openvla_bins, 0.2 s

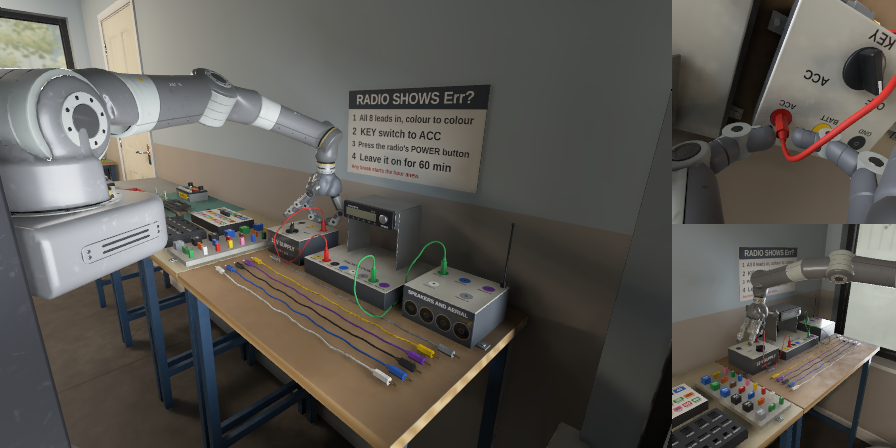R -42 -4 1211, -5 93 38, -89 -21 40, 15, tips 0 -20 158, 30 126 156, 0 18 160, -30 126 155. Base. Camera 1323, 1 -96 -29

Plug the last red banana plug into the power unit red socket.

121 105 121 128 128 128 86 128 117 132 128 126 129 128 142 133 128 127 129 128 128 128
